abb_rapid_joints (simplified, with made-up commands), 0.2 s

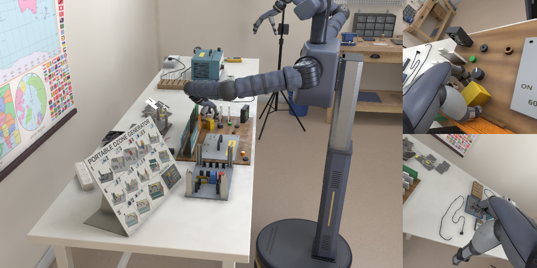R joints 41 123 -12 119 117 -69 19, 361 -411 441, 0 0 -100, 100 0 0, 96, tips 15 -12 123, 21 106 124, 4 106 125, -13 107 122, -28 104 102. L joints 76 15 -94 55 122 -76 -95, 552 37 54, 0 0 -100, 59 81 0, 50, tips 15 -14 124, 24 -79 125, 6 -79 125, -10 -40 66, -21 -39 60. Torso joints 821. Base. Camera -45 1949 909, 29 -86 -42, -95 -32 0
T_ROB_R: MoveAbsJ [40.7,123.2,-12.0,118.6,117.3,-68.9,18.8], v10, fine, tool0;
T_ROB_R: g_MoveTo 96.0;
T_ROB_R: Set_thumb [14.9,-12.0,123.1];
T_ROB_R: Set_index [21.1,105.6,124.2];
T_ROB_R: Set_middle [3.9,106.3,125.3];
T_ROB_R: Set_ring [-12.6,106.7,121.6];
T_ROB_R: Set_little [-28.2,104.4,102.2];
T_ROB_L: MoveAbsJ [76.5,15.5,-93.9,55.0,121.5,-76.5,-94.5], v10, fine, tool0;
T_ROB_L: g_MoveTo 50.1;
T_ROB_L: Set_thumb [15.0,-14.2,124.1];
T_ROB_L: Set_index [23.7,-79.2,125.3];
T_ROB_L: Set_middle [6.5,-79.5,124.9];
T_ROB_L: Set_ring [-9.7,-39.9,65.8];
T_ROB_L: Set_little [-21.4,-38.7,59.7];
Set_torso [820.8];
Set_base [0.0,0.0,0.0];

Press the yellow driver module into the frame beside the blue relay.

T_ROB_L: g_MoveTo 48.4;
T_ROB_L: Set_thumb [15.0,-16.9,124.1];
T_ROB_L: Set_index [23.7,-76.6,125.3];
T_ROB_L: Set_middle [6.5,-77.4,124.8];
T_ROB_L: Set_ring [-9.7,-39.8,65.8];
T_ROB_L: Set_little [-21.2,-38.7,59.7];
